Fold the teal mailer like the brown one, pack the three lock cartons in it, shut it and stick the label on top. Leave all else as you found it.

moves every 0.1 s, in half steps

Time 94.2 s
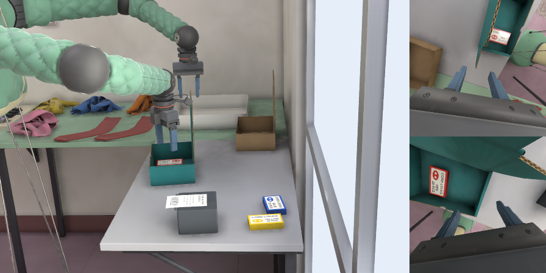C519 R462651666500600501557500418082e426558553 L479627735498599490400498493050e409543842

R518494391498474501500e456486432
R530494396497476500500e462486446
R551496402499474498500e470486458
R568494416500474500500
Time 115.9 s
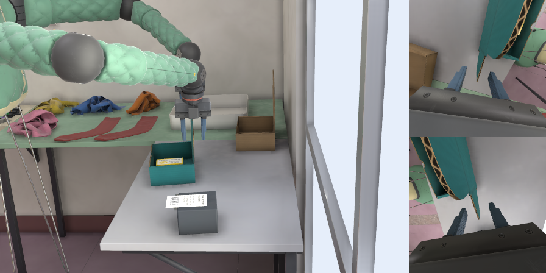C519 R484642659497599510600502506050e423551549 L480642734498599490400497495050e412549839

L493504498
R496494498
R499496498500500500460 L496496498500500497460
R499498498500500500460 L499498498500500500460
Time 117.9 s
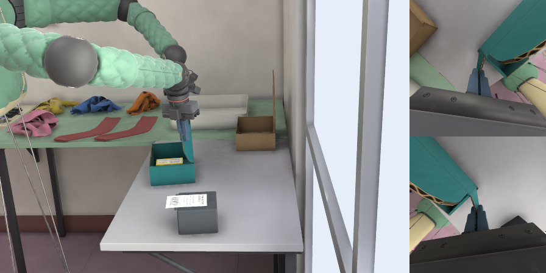C519 R477642660508599509588497452002e421552545 L473643731509599492418503442002e409550842

R482500507502538496500 L484498490499462496500
R482500507502538496500 L483498489499462496500
R484498509503538497500 L487498488499462498500
R485500507503538497500 L486498486499462498500
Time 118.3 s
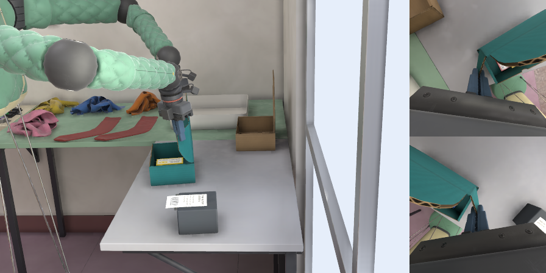C519 R474643662513599508571496429002e420554545 L470643729513599494438504422002e409552842

R486500509503536497500 L486500486497462497500
R486500509503536497500e509512514 L488498486497462497500e511512485
R486500512503538497500 L488498486497462497500e514512483
R486500512503538497500 L489498483497462497500e516512481
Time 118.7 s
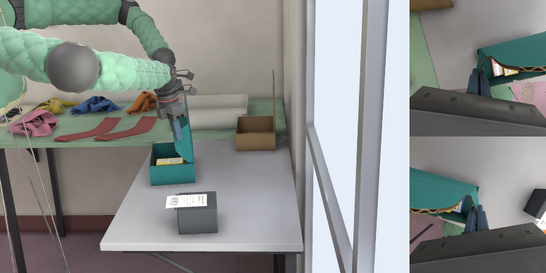C519 R472643664516599506552497414002e421556546 L468643727517599497459504409002e410554840

R488500510503536495500 L489500483496462495500
R486502512505536493500 L489500483496462493500
R485504513505538490500 L486502483497464490500
R482504513507536486500 L484504484497464487500
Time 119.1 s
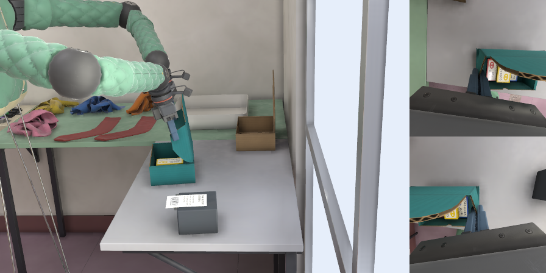C519 R469644667524597503523498403002e421559548 L465644723524597500490503401002e411558839

R481506511507534484500 L481506484496466483500
R478510511507530481500 L480508486495470481500e505528488
R476512509509528477500e497534505 L478510487495472475500e504530489
R475518508510522471500e493538501 L477514488495478470500e501536492
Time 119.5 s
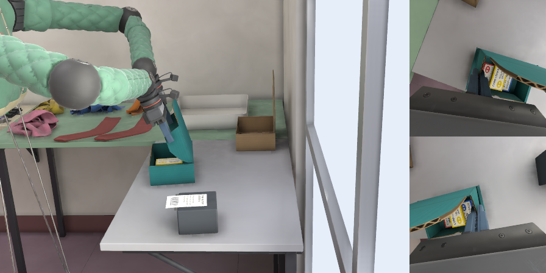C519 R465646670539592502501502400002e421566548 L462647721539592503512499401002e411563837

R475520505509516467500e489544499 L475518489496484467500e498542491
R474526501506510464500e486552499 L475524492499490464500
R476528497505504462500e483550499 L478526495502498462500
R476532497503500461500e482554500 L479528497503500461500
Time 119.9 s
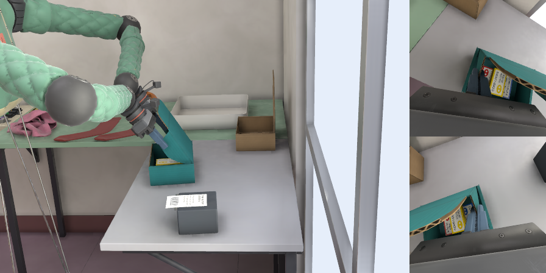C519 R461651670560580502495506400002e418575548 L457651720559580505516494402002e410572837

R479532497503498461500e481554503 L480528498503500461500
R483534499503500461500e483556504 L482530500502500462500
R485534497502500462500 L484530500502500462500
R487532498502500465500 L489528499502500465500
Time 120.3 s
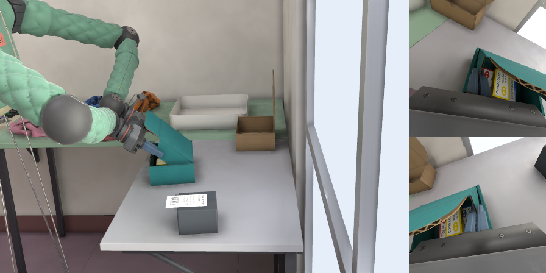C519 R457659670582557504498509400002e414587548 L454659720582557506514491401002e407584834

R490528498501500467500 L490524498503500469500
R493518498502500480500 L493514498502500480500
hold
hold
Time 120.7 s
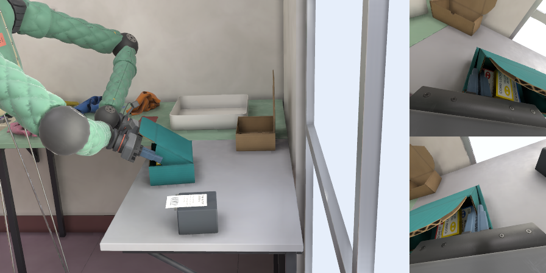C519 R456662670588547504499511401002e411594550 L453662719588547507513491401002e406590832

hold
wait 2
L497494497e508496494
Re505494503 Le509496492
hold
